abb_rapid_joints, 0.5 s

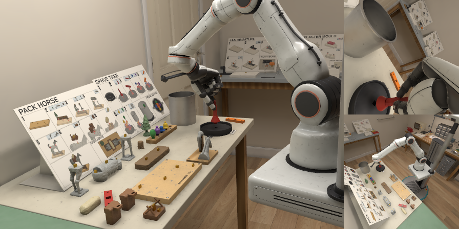R joints 12 31 92 -74 77 57, 595 -291 941, -37 -19 -91, 33 -94 6, 0, tips 21 53 176, 23 82 178, 9 64 89, -14 60 80, -31 59 72. Torso joints 497. Base. Camera -245 974 1341, 62 -73 -27, -77 -63 -8
MoveAbsJ [12.2,30.8,92.4,-74.5,76.6,57.0], vmax, fine, tool0;
g_MoveTo 0.0;
Set_thumb [21.1,53.1,175.9];
Set_index [23.2,82.0,178.0];
Set_middle [9.0,64.1,89.4];
Set_ring [-14.1,60.3,79.8];
Set_little [-31.0,59.0,72.4];
Set_torso [497.4];
Set_base [0.0,0.0,0.0];

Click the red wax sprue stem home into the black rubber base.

MoveAbsJ [12.2,35.3,87.2,-75.2,85.1,58.2], vmax, fine, tool0;
Set_thumb [24.7,73.9,168.1];
Set_index [26.4,61.4,170.5];
Set_middle [8.9,64.0,89.2];
Set_ring [-14.7,61.0,79.1];
Set_little [-30.2,58.6,72.8];
Set_base [0.0,0.2,0.0];
